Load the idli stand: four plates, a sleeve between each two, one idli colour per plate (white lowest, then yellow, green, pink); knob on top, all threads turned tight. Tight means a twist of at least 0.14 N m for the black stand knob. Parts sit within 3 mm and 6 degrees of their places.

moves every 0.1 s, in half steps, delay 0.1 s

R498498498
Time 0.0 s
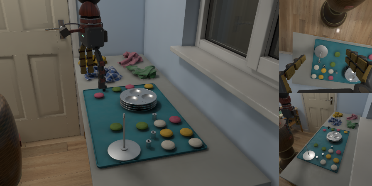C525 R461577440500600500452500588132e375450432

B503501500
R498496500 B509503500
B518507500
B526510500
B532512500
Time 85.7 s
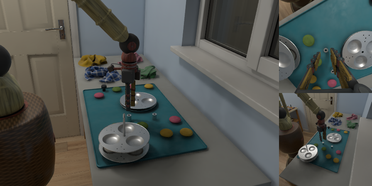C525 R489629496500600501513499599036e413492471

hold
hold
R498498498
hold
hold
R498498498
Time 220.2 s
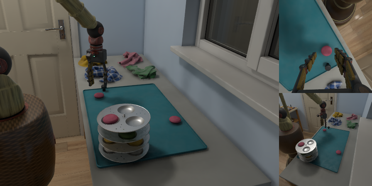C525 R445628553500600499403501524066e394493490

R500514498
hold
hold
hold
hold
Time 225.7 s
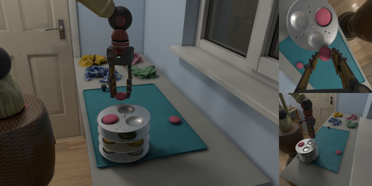C525 R482599466500600501403499522046e392479458

R519494448
R511504472
R502506491
R500502498
hold
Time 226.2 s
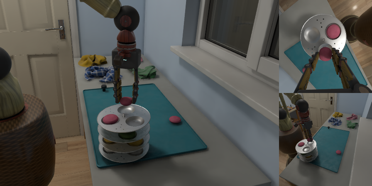C525 R487598454500600500403500522046e396479456

hold
hold
hold
R496496501
R496496503
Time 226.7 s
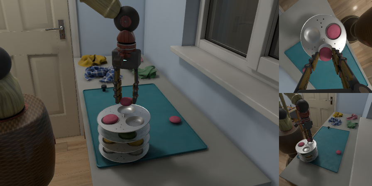C525 R487598454500600500403500522046e396479456

hold
R496498501
hold
hold
hold
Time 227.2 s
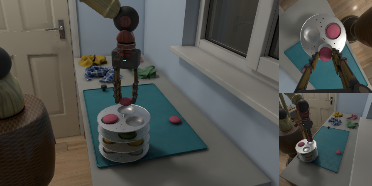C525 R487598454500600500403500522046e396479456

hold
hold
hold
hold
hold
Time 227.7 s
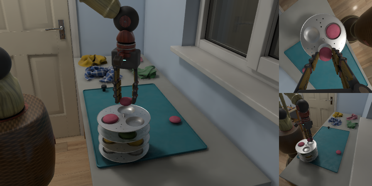C525 R487598454500600500403500522046e396479456

hold
hold
hold
R497508496
R497522494
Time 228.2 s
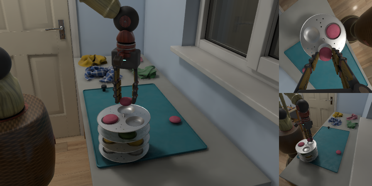C525 R487598454500600500403500522046e396479456

R497528494
R500524498
R498516500
R498510500500500500516
R498504500
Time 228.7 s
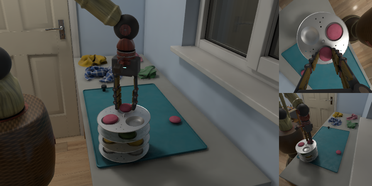C525 R487605453500600500403500522046e398481455

hold
hold
hold
hold
hold
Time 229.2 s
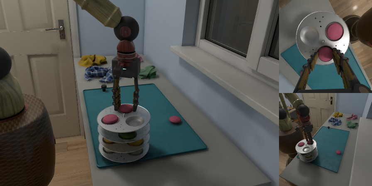C525 R487606453500600500403500523057e399481455

hold
hold
hold
hold
R498486500
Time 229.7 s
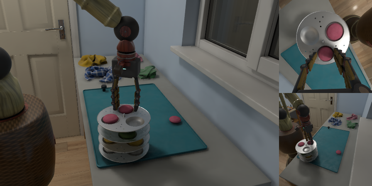C525 R487606453500600500403500522062e399481455

R500472502
R510450508502494498500
R522440518502486500504
R543460537500476500500
R565494553500468500500
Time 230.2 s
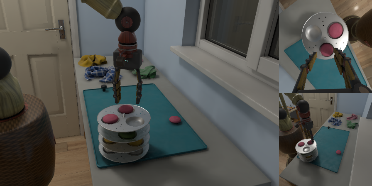C525 R489597455500600501402500518062e397479456

R574522562500462500500
R576530561500462500500
R572534558500462498500
R570536558502462498500
R572540560502462498500
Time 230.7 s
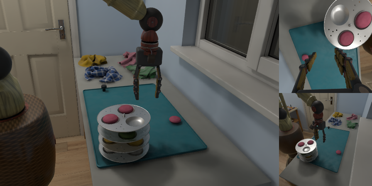C525 R509602470499600500401499486066e416486461

R574542560502462498500
R574546560502462498500
R572548560502462498500
R570554558502462498500
R565560555501466496500
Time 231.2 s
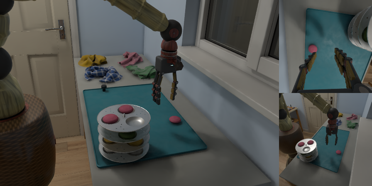C525 R529614486498600500412498453066e436499469

R551566544501474496500
R534566528502482498500
R515550516502490498500
R503532506
R498512500
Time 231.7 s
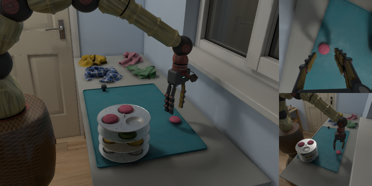C525 R541630496498600500424499435066e450514475

hold
R498498498
hold
R500500500
R504514501
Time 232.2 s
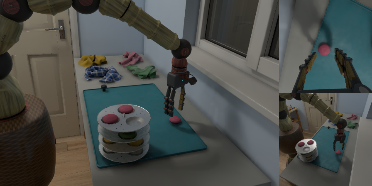C525 R541632496500600500424500435066e450514475

R508530501
R504540501
R500536500
R496526501
R498514498500500498480
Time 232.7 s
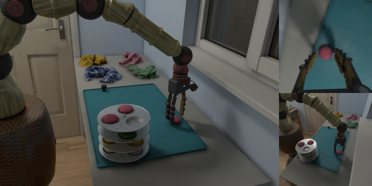C525 R542640496499600500424500435066e453520476

R498506500
R496504501
hold
hold
hold
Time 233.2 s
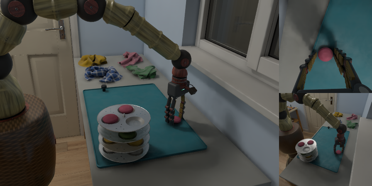C525 R542644496500600500424500435062e454521476

hold
R498496500500500500497
R498496500500500500490
R498496500500500500504
R498496498500500500505
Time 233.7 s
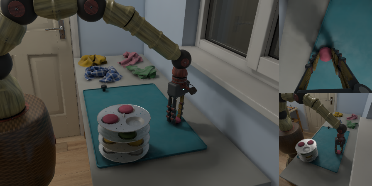C525 R542643496500600500424500435041e454521476

hold
hold
hold
hold
R498486500
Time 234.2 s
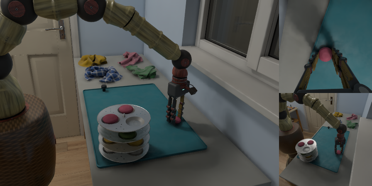C525 R542643496500600500424500435046e454521476

R498472500
R495446497
R490428490500498500500
R479414473500496500500
R466414457500496500500
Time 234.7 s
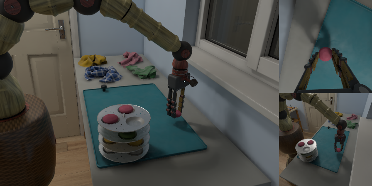C525 R541632494500600500425500434046e451515475

R455424443500494500500
R449434432500494502500
R444444427500494502500
R444448425500492500500
R442450425498492500500
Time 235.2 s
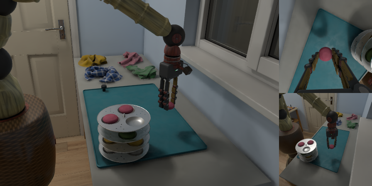C525 R529615478500600501428501430046e437499466

R442450425498492502500
R441452423498492502500
R441454421498492502500
R441454421498492502500
R441456421498492502500
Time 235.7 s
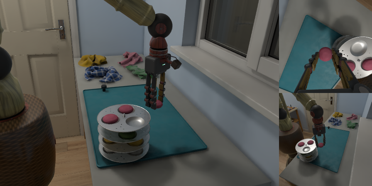C525 R514603458500600501434501425046e421487457

R439460422498492500500
R439466422498492500500
R442480427498494502500
R452496438498494502500
R468512459
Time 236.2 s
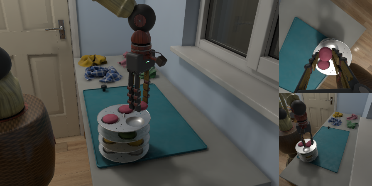C525 R499595438501600501439501421046e407480451

R484516481
R493510495
hold
hold
hold
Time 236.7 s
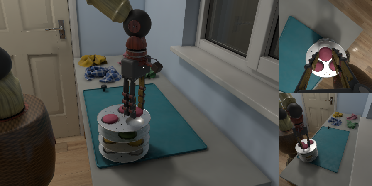C525 R496598434500600500440500420046e405480450

hold
hold
R500512500
R500528500
R500532500
R498524500
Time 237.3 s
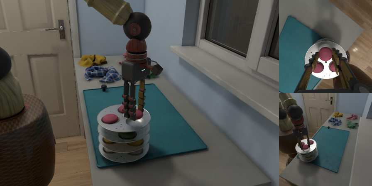C525 R496601434500600500440500420046e407481449

R496516501
R496510501500500500516
R498504500
hold
hold
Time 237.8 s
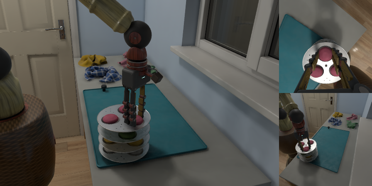C525 R496606434500600500440500420046e409482449

hold
hold
hold
hold
hold
